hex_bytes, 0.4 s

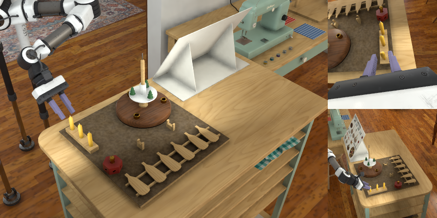R -318 854 996, 57 68 -47, -63 -1 -77, 31. Base. Camera 947, 1 64 77, 100 -2 0

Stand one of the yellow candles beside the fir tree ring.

7CF804911800800800B80800800800
